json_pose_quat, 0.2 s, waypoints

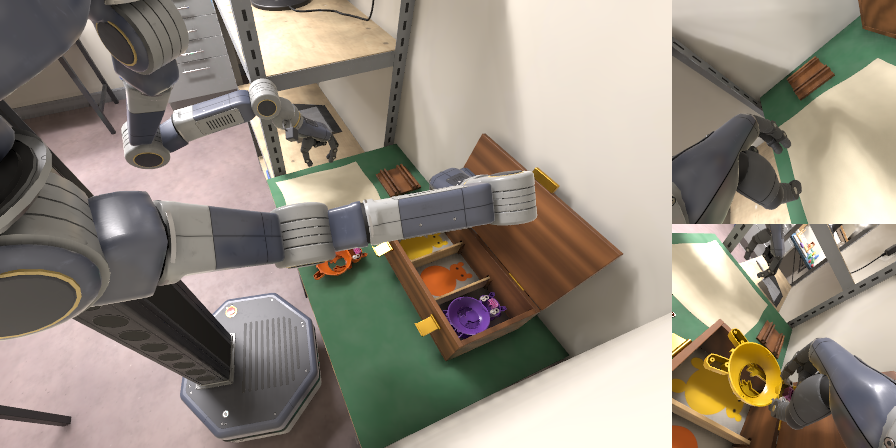R 589 28 143, 22 18 -96, -22 97 13, 16, tips 15 25 124, 15 66 125, 7 45 63, -10 42 56, -22 42 51. L 350 318 74, 0 0 -100, -97 -23 0, 45, tips 15 -17 124, 24 -77 125, 6 -77 126, -10 -40 66, -22 -40 59. Base. Camera 306 -369 656, 7 61 -79, 99 -15 -3
{"right": {"position": [0.589, 0.028, 0.143], "rotation": [0.121, -0.102, 0.984, 0.076], "gripper": 0.016, "thumb": [0.015, 0.025, 0.124], "index": [0.015, 0.066, 0.125], "middle": [0.007, 0.045, 0.063], "ring": [-0.010, 0.042, 0.056], "little": [-0.022, 0.042, 0.051]}, "left": {"position": [0.350, 0.318, 0.074], "rotation": [0.003, -0.785, 0.619, 0.000], "gripper": 0.045, "thumb": [0.015, -0.017, 0.124], "index": [0.024, -0.077, 0.125], "middle": [0.006, -0.077, 0.126], "ring": [-0.010, -0.040, 0.066], "little": [-0.022, -0.040, 0.059]}, "base": [0.000, 0.000, 0.000]}

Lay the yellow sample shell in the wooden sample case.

{"right": {"position": [0.590, 0.029, 0.124], "rotation": [0.121, -0.106, 0.984, 0.077], "gripper": 0.001, "thumb": [0.016, 0.036, 0.122], "index": [0.017, 0.055, 0.122], "ring": [-0.010, 0.043, 0.056], "little": [-0.021, 0.042, 0.051]}, "left": {"position": [0.351, 0.318, 0.074], "little": [-0.021, -0.040, 0.059]}}
